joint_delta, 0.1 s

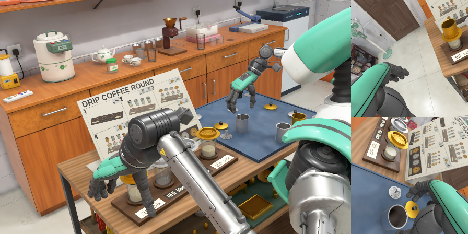R joints 94 82 -78 104 113 -65 -40, 490 -314 107, 1 0 -100, 53 85 1, 66, tips 15 6 125, 24 88 125, 6 87 125, -10 40 66, -21 39 59. L joints 114 114 -69 124 98 -85 11, 349 447 243, 0 0 -100, -100 1 0, 96, tips 15 12 123, 21 -106 124, 4 -106 125, -13 -107 122, -28 -104 102. Torso joints 199. Base. Camera -84 818 685, 56 -70 -43, -80 -60 -7

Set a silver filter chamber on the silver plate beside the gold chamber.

R483502493502497521490501t500500500i500500500m500500500r500500500l500500500 B500500500
